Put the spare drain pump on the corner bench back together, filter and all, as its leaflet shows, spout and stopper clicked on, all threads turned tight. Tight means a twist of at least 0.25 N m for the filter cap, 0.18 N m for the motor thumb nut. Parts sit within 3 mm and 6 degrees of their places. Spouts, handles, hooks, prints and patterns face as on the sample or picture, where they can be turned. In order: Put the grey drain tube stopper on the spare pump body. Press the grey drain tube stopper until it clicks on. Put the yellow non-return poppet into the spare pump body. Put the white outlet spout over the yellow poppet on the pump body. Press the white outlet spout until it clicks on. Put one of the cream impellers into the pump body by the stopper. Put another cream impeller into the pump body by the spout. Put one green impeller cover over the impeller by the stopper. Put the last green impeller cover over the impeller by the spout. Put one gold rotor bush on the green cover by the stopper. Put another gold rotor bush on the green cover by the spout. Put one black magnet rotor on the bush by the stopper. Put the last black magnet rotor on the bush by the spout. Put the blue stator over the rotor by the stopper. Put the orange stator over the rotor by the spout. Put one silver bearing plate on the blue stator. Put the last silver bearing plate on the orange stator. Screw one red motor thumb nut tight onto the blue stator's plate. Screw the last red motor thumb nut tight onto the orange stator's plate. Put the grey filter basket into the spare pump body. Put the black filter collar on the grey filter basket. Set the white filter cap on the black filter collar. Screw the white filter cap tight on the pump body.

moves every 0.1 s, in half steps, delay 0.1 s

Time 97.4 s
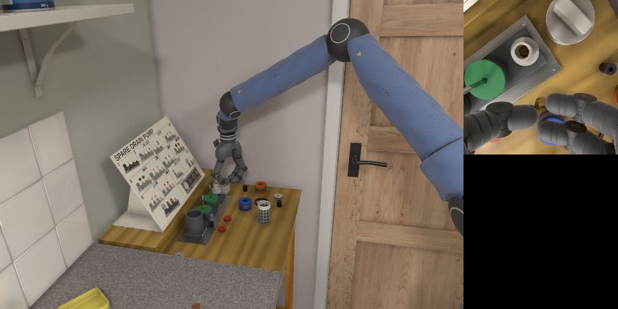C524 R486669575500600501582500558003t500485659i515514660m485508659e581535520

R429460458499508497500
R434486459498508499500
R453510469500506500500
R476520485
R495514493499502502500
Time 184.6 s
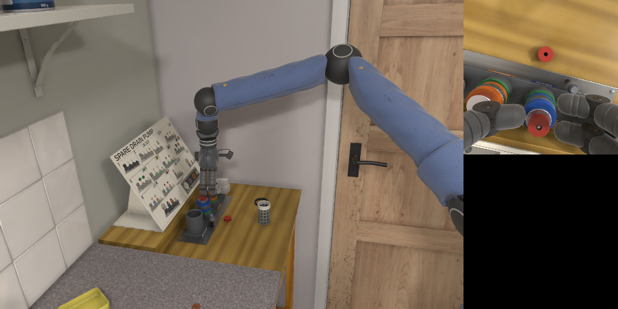C524 R482671548499600500502500400029t500473659i515525660m485525660e590558539

R551590491501478498500
R532584492499488497500
R517564494
R506536497500498500500
hold
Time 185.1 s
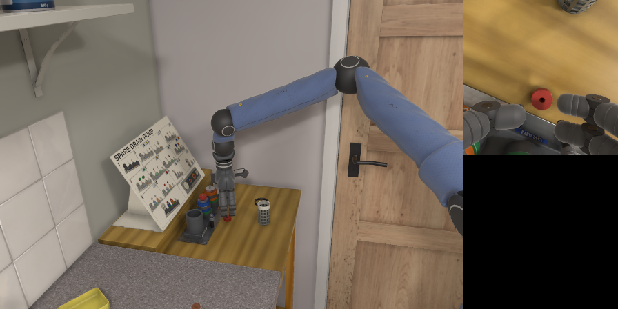C524 R489691547501600500513500401029t500473659i515525660m485525660e593567544

hold
hold
R503500499
R503512499
R503526499
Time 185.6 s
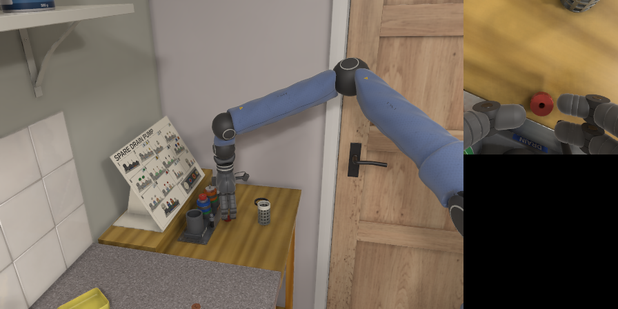C524 R489692547500600500513500401029t500473659i515525660m485525660e593568544

R501528498
R501522498
R504510497
hold
R503496499
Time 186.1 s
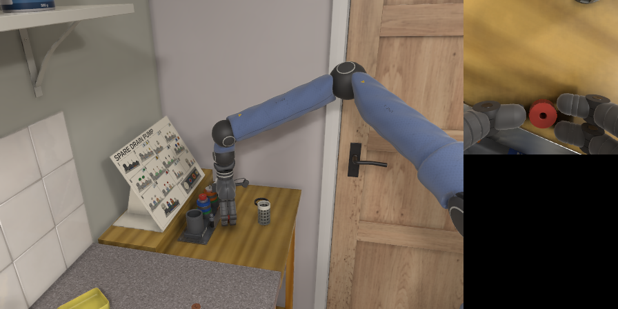C524 R489698547500600500513500401029t500473659i515525660m485525660e592571545

R503496499499500502500
hold
hold
Rt500504500i500495500m500496500
R502496497t500505500m500495500
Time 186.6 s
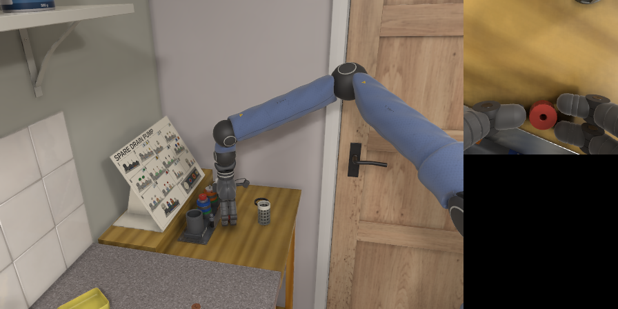C524 R489698547500600500513500401029t500474659i515525660m485525660e592571545

Ri500495500m500495500
R501496498t500503500i500495500m500495500
Rt500499500i500495500m500495500
Ri500499499m500499499
Rt500501499i500499499m500499499
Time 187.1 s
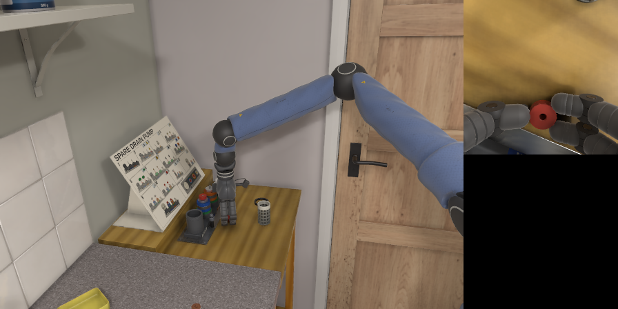C524 R489698547500600500513500401020t500476659i515518661m485519660e592571545

Rt500504497i500499498m500499498
R503494499m500498499
R504476497t500505498i500496499m500496499
R504454497
R500426500502494501500
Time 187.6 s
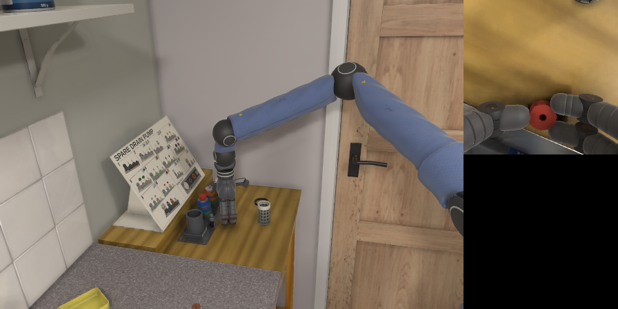C524 R489695547500600500513500401018t500478657i515518660m485519660e593569545

R495408504500486500500t500504499
R488398514501472498500i500496498
R483404523501458498500m500496498
R475422532501444498500
R472444537500436500500
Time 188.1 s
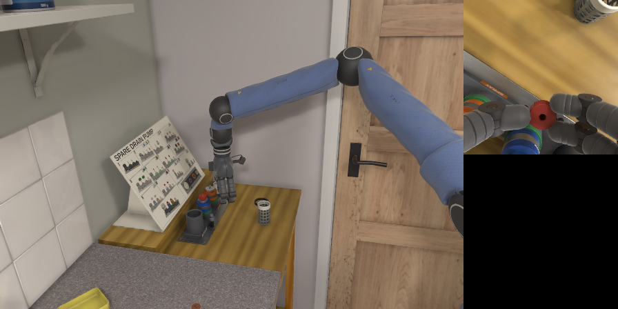C524 R485670552500600500542500409017t500479658i515518660m485518660e591553537

R471464539502432501500
R472478542502430501500
R472490542502430501500
R473498540502432501500
R475506537502436501500
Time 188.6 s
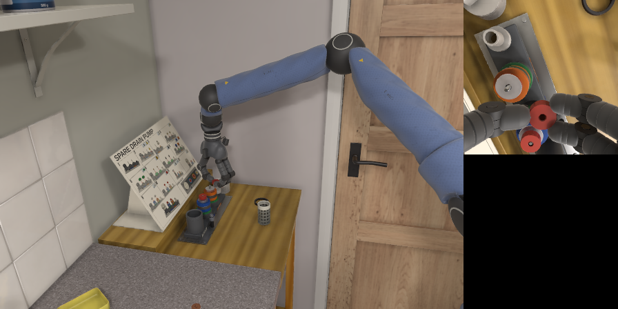C524 R477666562500600500585499447017t500479658i515518660m485518660e579546527

R477510533502440501500
R484512525502454501500
R491510516501472503500
R499506506501486503500
hold
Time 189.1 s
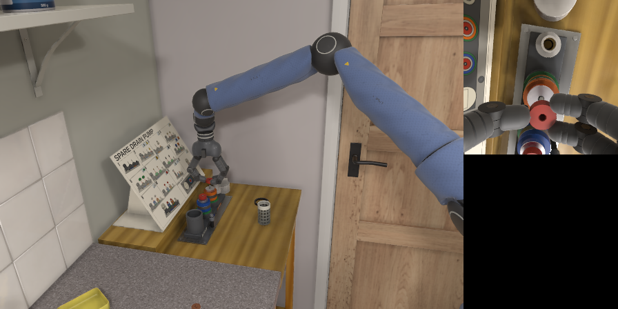C524 R472670569500600500599500485017t500479658i515518660m485518660e572546523

R504496497502500501500
hold
hold
R503502499
R504506500
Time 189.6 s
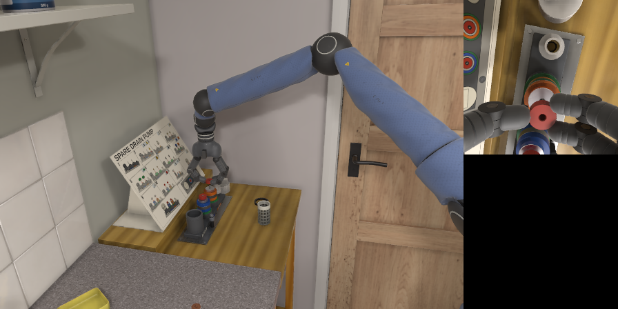C524 R472670569500600500599500486017t500479658i515518660m485518660e572546523

R504510500
R504510497
R502510497
R501510498
hold
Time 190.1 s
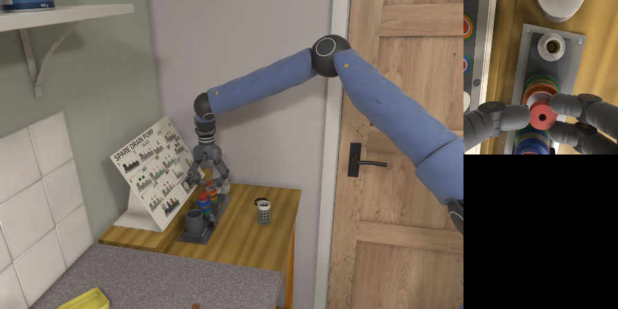C524 R472674569500600500599500486017t500479658i515518660m485518660e571548524

hold
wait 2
Rt500502499i500498499m500498499
R504492497t500499500i500499500m500499500
R503480499498500492500t500498500i500502500m500501500
R503470499497500485500t500497500i500503500m500503500
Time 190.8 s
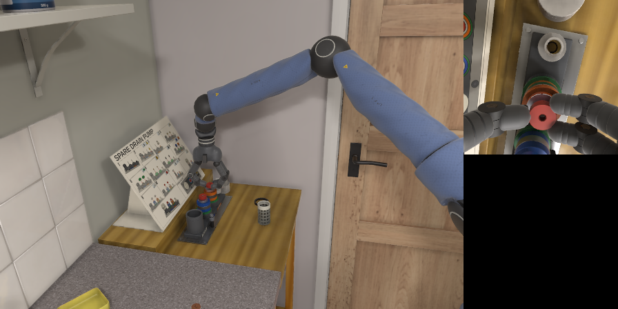C524 R473674569501600500599500486019t500477659i515518660m485518660e570547522

R509472496496500482500t500497500i500505500m500504500
R520484493498500483500i500505500m500505500
R524496495500500488500i500504500
R520504497
R517508511
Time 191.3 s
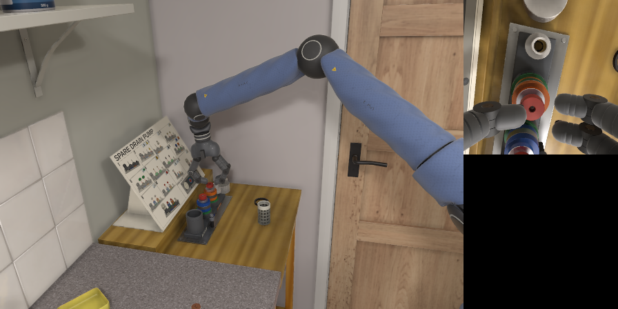C524 R476670569513599498598486486028t500474658i515524660m485524660e561546515

R516508520
R522508519t500500501
R530506508
R533506493
R530506478t500498503
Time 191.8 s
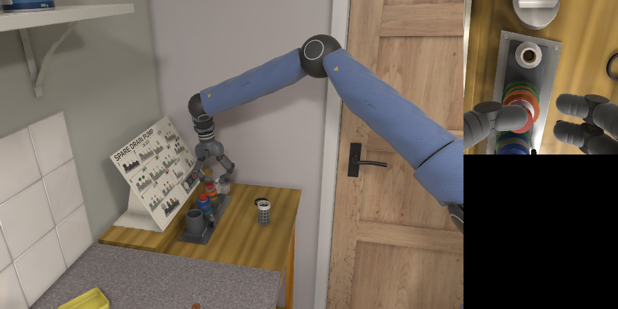C524 R481671571513599499598487486027t500475656i515524660m485524660e566545518

R519504469e504508509
R505504466t500497504
R490506469
R480506475t500497504
R474504490t500495504
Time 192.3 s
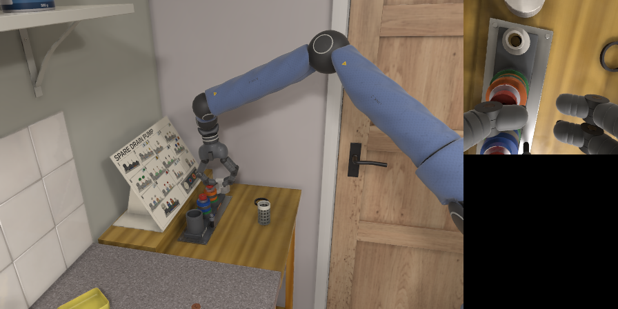C524 R481671565513599499598487486025t500477657i515524660m485524660e567544518

R472504505t500494505
R479504518t500493505
R489506528498500499500t500492505
R505506532t500492505
R518506529t500492505
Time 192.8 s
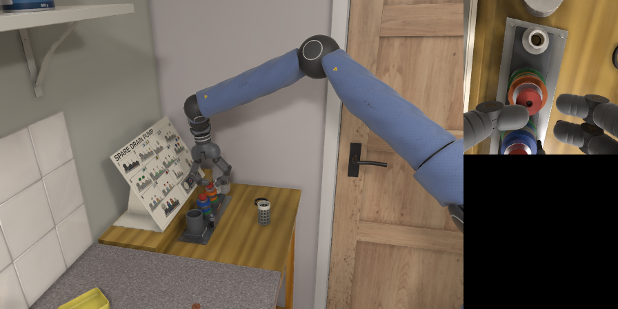C524 R475671568513599498598487486026t500476658i515524660m485524660e561547516

R531508519
R537508507t500493504
R537508491t500495504
R530510478
R518510467t500498503
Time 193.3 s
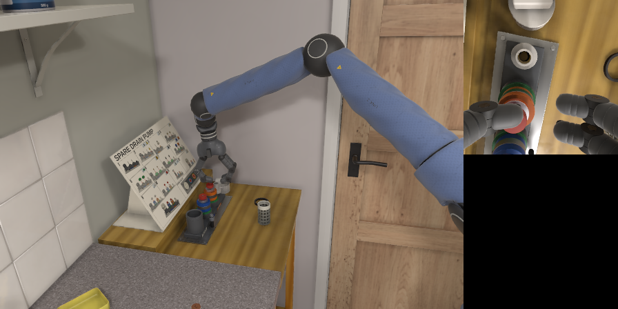C524 R482670571512599498598488486031t500471659i515524660m485524660e568545519

R504510463t500498503
R489510466t500498503
R480508475t500498504
R474508490
R473508503
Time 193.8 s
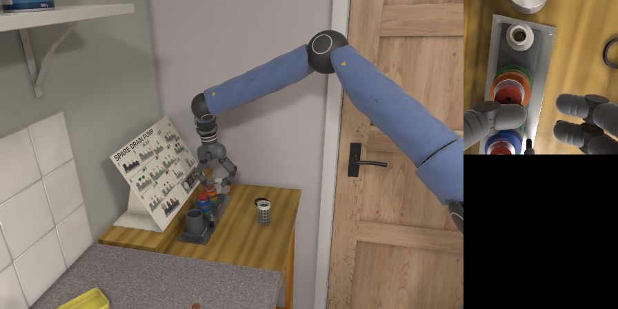C524 R479671565513599498598487486026t500476658i515524660m485524660e565544517

R480508516
R490508526
R506508531t500493504
R518508529
R531508519t500493504
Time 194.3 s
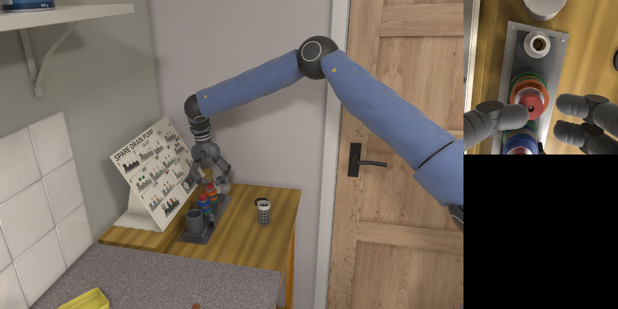C524 R476671570513599498598487486027t500475659i515524660m485524660e561547516

R537508507t500493504
R537510491
R532510479t500497503
R520510468t500499503
R504510463
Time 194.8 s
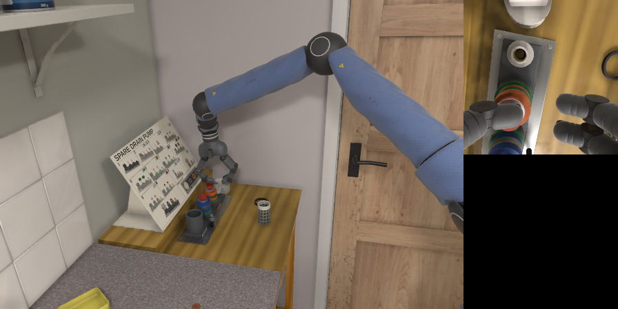C524 R483671570512599498598488486031t500471659i515524660m485524660e569544519

R489510466t500499503
R480510475
R475508491
R474508502
R485508503
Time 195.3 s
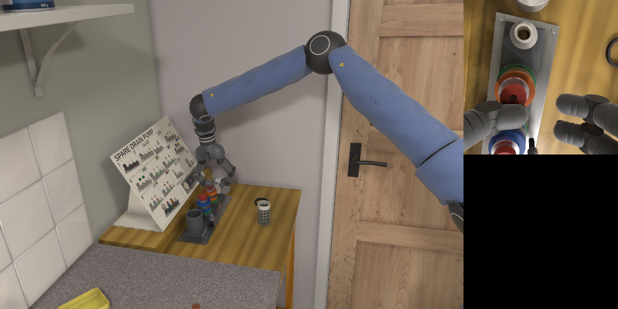C524 R477671565513599498598487486026t500476658i515524660m485524660e563545516

Rt500494504
R503506499t500493504
Rt500492504
hold
R503506499t500492505
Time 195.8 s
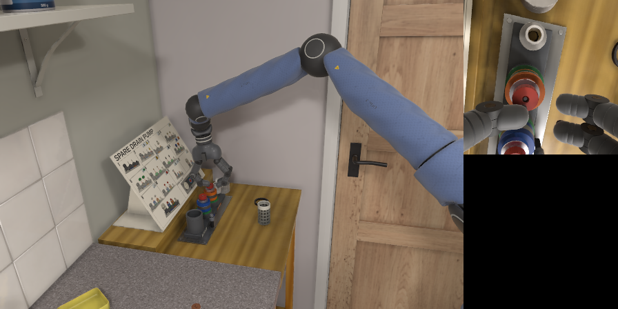C524 R476671565513599498598487486026t500476658i515524660m485524660e562545516

R499506511t500492505
R496506523t500491505
R504506530e477532504
R518508529
R531508519
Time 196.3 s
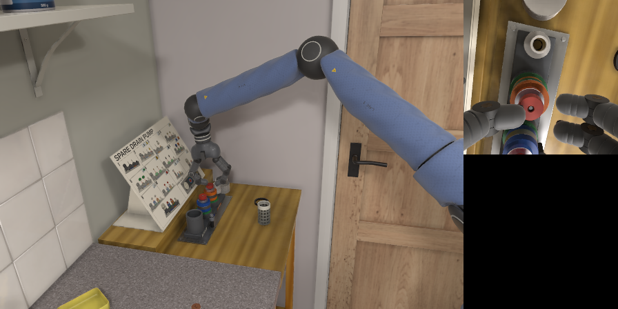C524 R476671570513599498598487486030t500472659i515524660m485524660e561548516

R537508507t500496504
R539510492t500498504
R533512477t500501503
R519512465t500502502
R505512462t500502503
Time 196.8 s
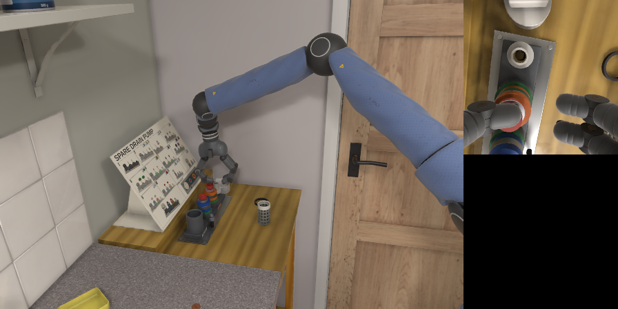C524 R483671569512599498598488486030t500472659i515524660m485524660e569544520

R491510467t500500503
R481510476t500499503
R475510491
R473508503t500496503
R480506516
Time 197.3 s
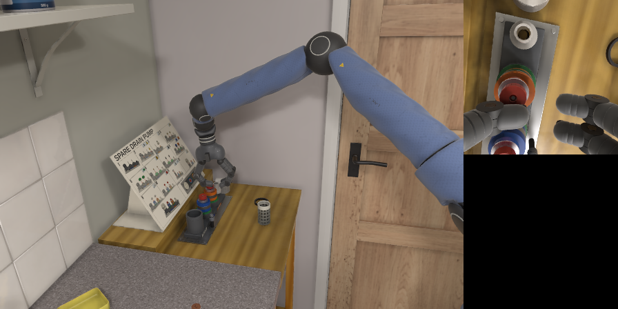C524 R478671565513599498598487486024t500478658i515524660m485524660e563546517

R490506526t500493504
R506506531t500492504
R518506529
R531508519t500493504
R536508509
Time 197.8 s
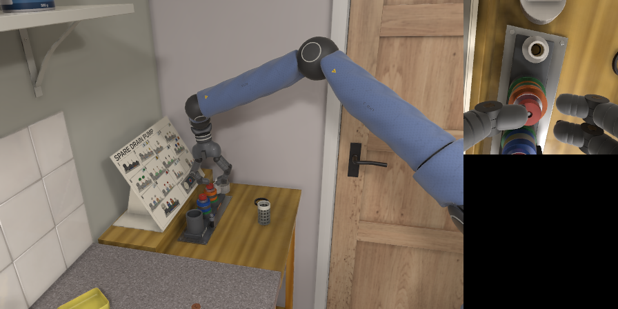C524 R477671571513599498598487486028t500474658i515524660m485524660e563547517

R536508493t500495503
R530510478
R518510467
R504508463t500498503
R489508466
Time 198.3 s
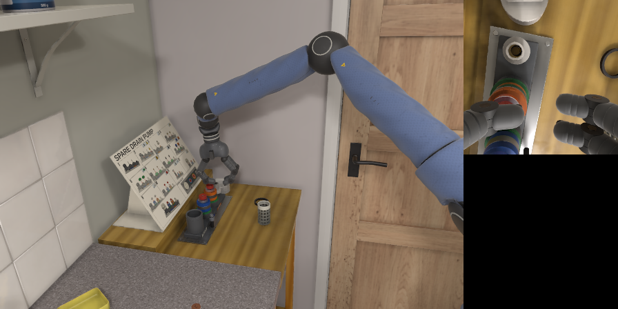C524 R483671568512599498598488486030t500472658i515524660m485524660e569544519

R479508477t500498503
R474508490
R473506503t500497503
R477502517
R481500526500500500500t500494504
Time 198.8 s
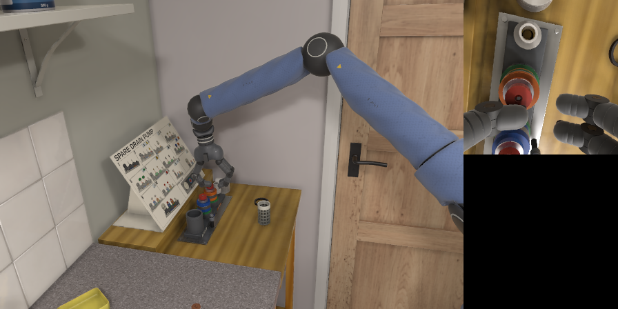C524 R476672565513599498598487486026t500476658i515524660m485524660e562546516

R484502521501500510500
R485506510504500518500t500495503
R495512502503500520500e547524551
R500512496503500515500t500501499
R503508495t500503498
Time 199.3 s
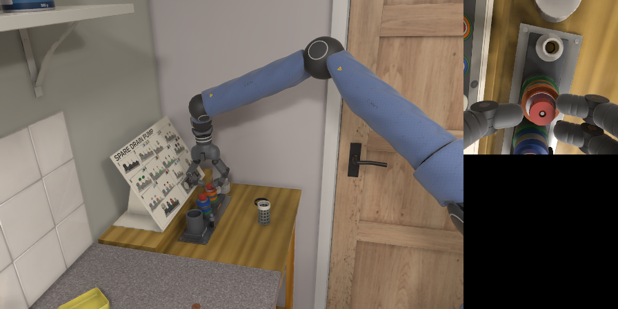C524 R472674569502600499599498486032t500470661i515524660m485524660e570549524

R500502496
Rt500502498
R504498497499500502500
hold
hold
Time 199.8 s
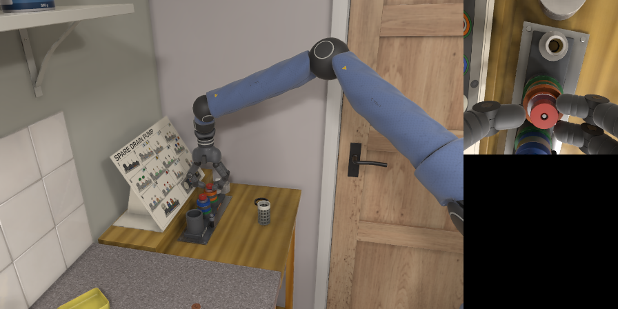C524 R472675569500600500599500486028t500474658i515524660m485524660e572549525

hold
hold
hold
R502496497
hold
hold
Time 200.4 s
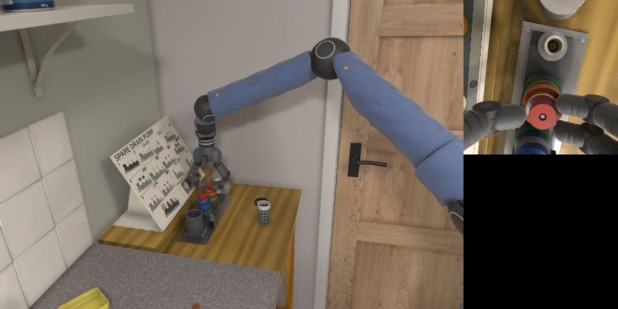C524 R472675569500600500599500486028t500474658i515524660m485524660e572549525

hold
Rt500508500i500495500m500495500
Rt500510500
Rt500504500i500495500m500495500
Rt500497500i500495500m500495500
Ri500500499m500495500
Rt500506496i500495497m500495497
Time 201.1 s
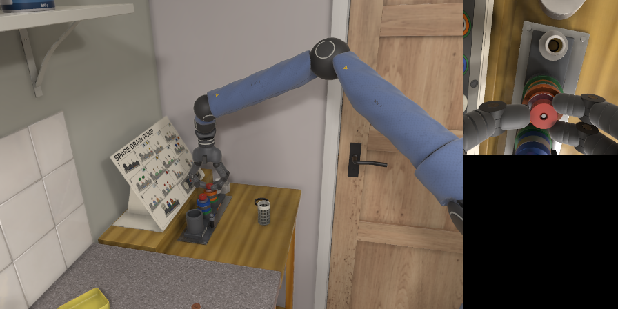C524 R472675569500600500599500486020t500477659i515520661m485519660e572549525

Rt500515492i500489494m500490494
Rt500517492i500487494m500490494
R503496499500508500500t500512494i500490496m500492496
R503494499500524500500t500513494i500488495m500490495
R504494500500544500500
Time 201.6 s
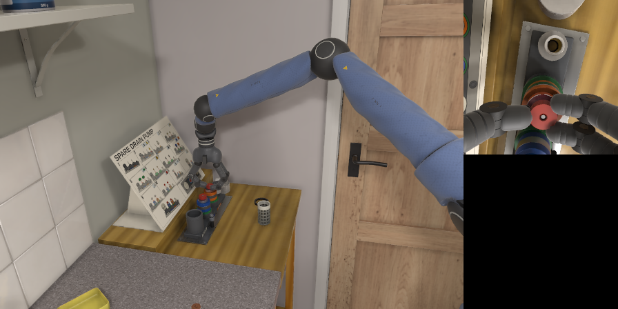C524 R472676569500600500598500482015t500480657i515518659m485517659e572550526

R504496500500558500500m500490495
R504496500500564500500
R504496500500568500500
R504496500500568500500
R504496500500568500500t500515492i500487494m500488494
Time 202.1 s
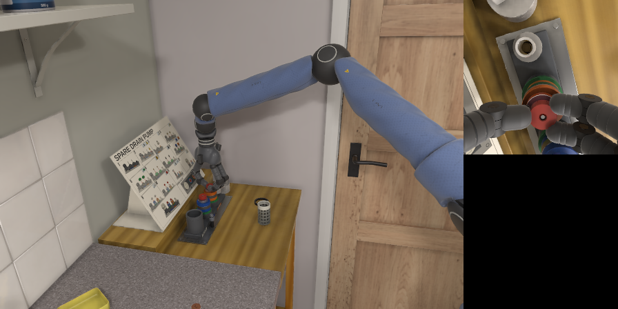C524 R472675569500600500574500433015t500480658i515518659m485517659e574556530

R504496500500568500500t500517490i500486493m500487493
R505496498500568500500t500515492i500488494m500488494
R505496498500568500500t500514492
R505496498500568500500
R505496498500568500500t500516490i500486493m500486493
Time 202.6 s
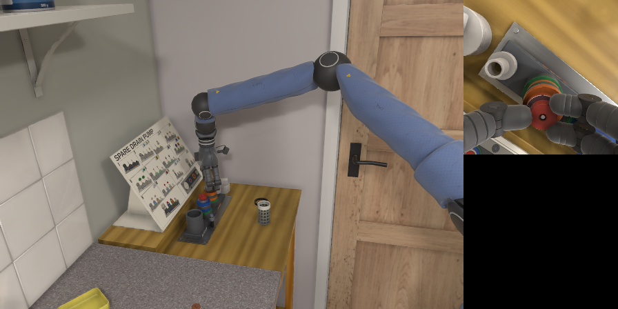C524 R472676569500600500521500402015t500480658i515518659m485517659e576562534

R505496498500568500500t500518489i500485492m500485492
R504496497500558500500e488516500
R504494497500540500500e485504494
R504494497500528500500
R504496497500498500500
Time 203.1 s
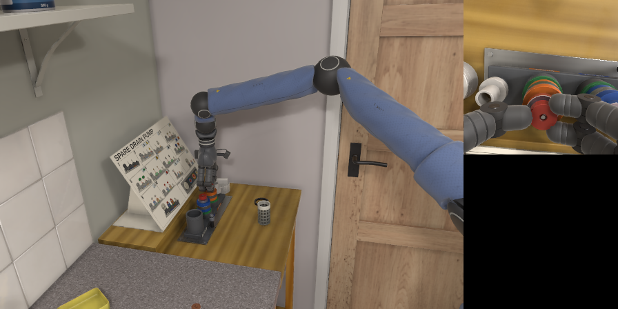C524 R473676570501600500471500404014t500481657i515517659m485517659e576564535

hold
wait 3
R504494497t500515492i500487494m500487494
Rt500507497i500494498m500494498
R504492497t500499500i500501500m500500501
R504490497t500498500i500502500m500502500
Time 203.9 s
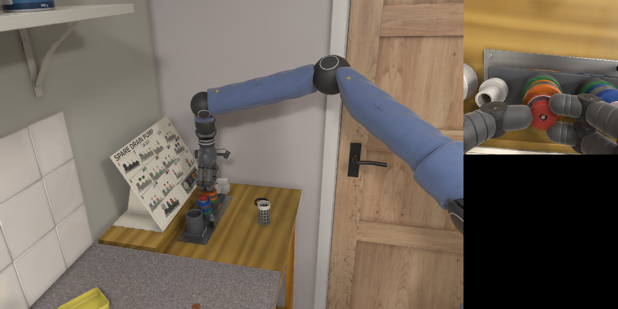C524 R473675570501600500476500403015t500480658i515518660m485517660e576563535

R504478497t500497499i500503499m500502499
R507464495t500497499i500503499m500503499e494484490
R525464484t500490500i500510500m500511499e516474495
R547474473t500487502i500514501m500516501e540484511
R560484469m500513501e557500525
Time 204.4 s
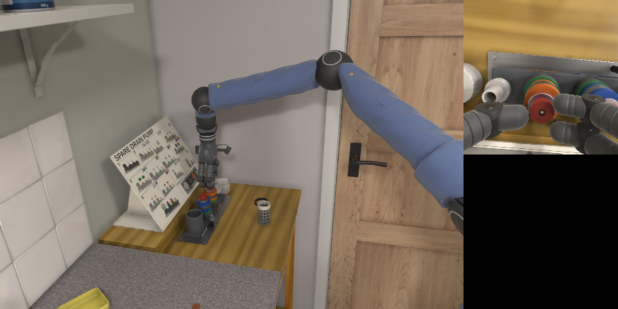C524 R476670568500600501476501403030t500473658i515525659m485525659e583558536

R564492467500502500500i500508501e561510529
R563496464e559498521
R565496461t500499500e552478509
R568494460e549462498
R572498460498502499500e550452489
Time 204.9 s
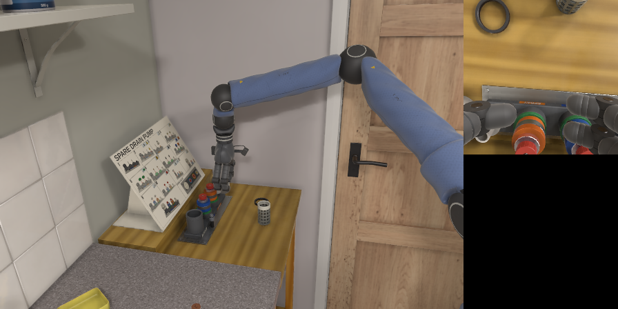C524 R492669559500600501475501403049t500464659i515535661m485535660e601553540

R582502456e553438479
R593504451e558430473
R600508448498502499500e566450484
R592514450e568482501
R569520463
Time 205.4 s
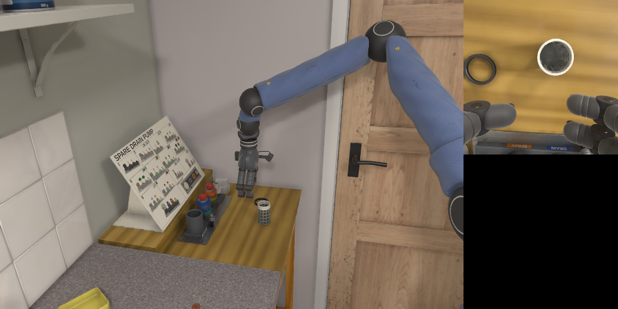C524 R518671546499600501474501404049t500464659i515535661m485535660e619539536

R542520478
R520512488
hold
R502496497500500500500
hold
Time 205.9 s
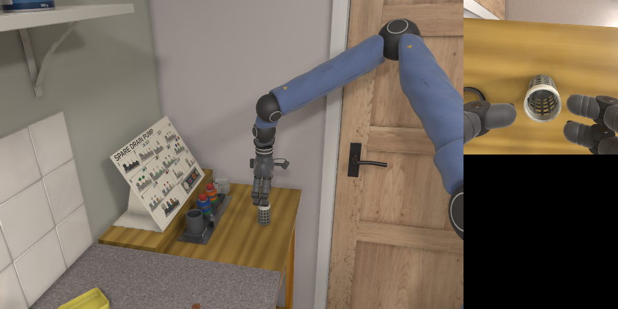C524 R523675543500600500474500404049t500464659i515535661m485535660e624540537

R503500499
R503514499
R501528498
R501532498
R501526498
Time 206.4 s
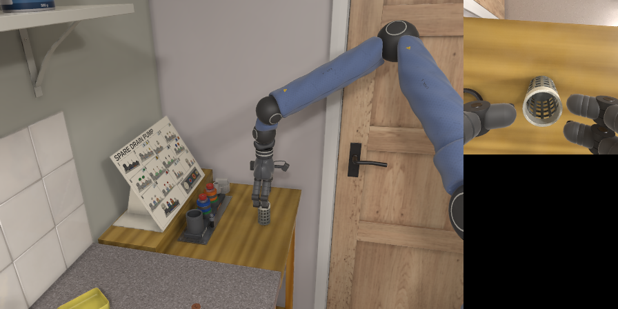C524 R523679543500600500474500404049t500464659i515535661m485535660e622543539

hold
R504500497
hold
R501496498
Rt500504500i500496500m500496500
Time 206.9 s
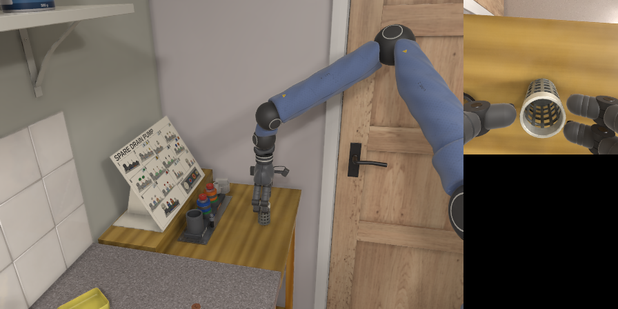C524 R523682543500600500474500404049t500464659i515535661m485535660e622544539

Ri500495500m500495500
hold
R501496498t500505500i500494500m500495500
Rt500503500i500498500m500498500
Rt500503499i500498499
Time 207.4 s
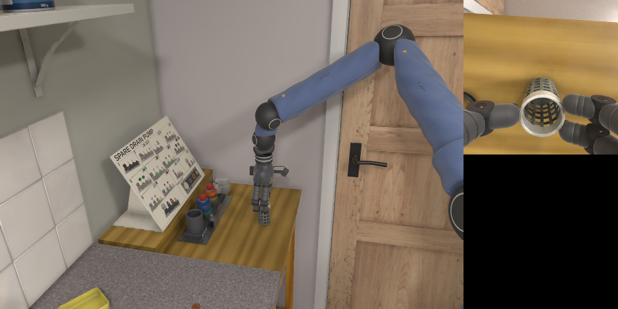C524 R523682543500600500474500404039t500468660i515530661m485529660e621544539

Rt500503498i500498498m500498499
hold
R501492498t500504498i500496498
R499476497500502500500m500497499
R491456495
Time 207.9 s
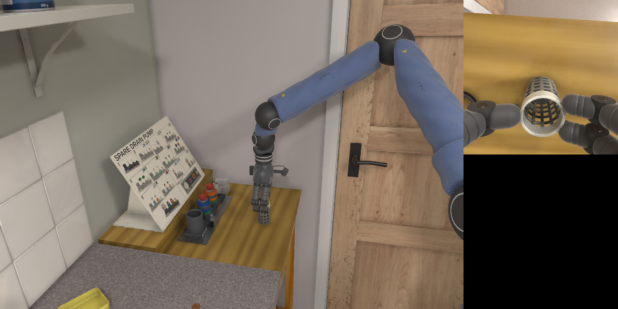C524 R523680543500600500473500404038t500469659i515530660m485529660e622543539

R471436491500504500500
R449426485500508500500e462480481
R428430481500510500500e443482480
R417440477500512500500e429488479
R412450477500512500500e419494478
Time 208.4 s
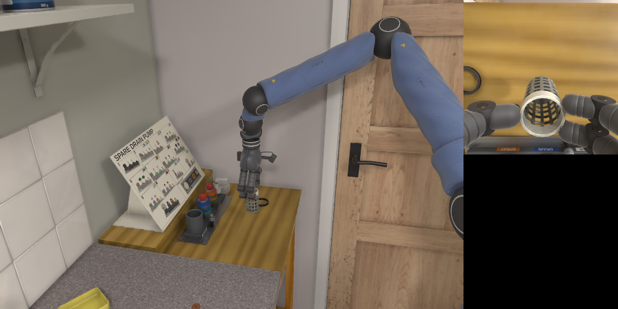C524 R508664539500600500466500406038t500469659i515530660m485529660e612537533

R408456476500512500500e414496473
R406462475499514502500e409498470
R404468474499514502500
R403474473499514502500
R401482472499514502500
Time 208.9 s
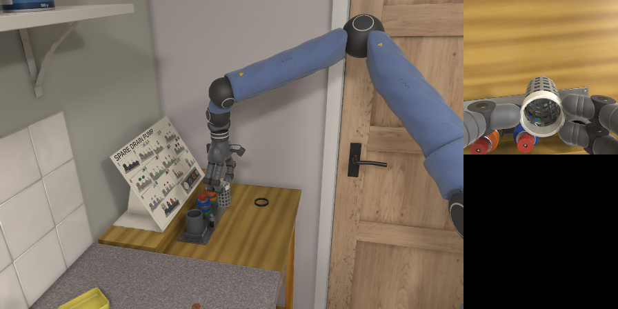C524 R479655532501600500453500412038t500469659i515530660m485529660e588535524

R403494476499514502500
R411504478501514503500
R438514484501510503500
R466518490
R491514495
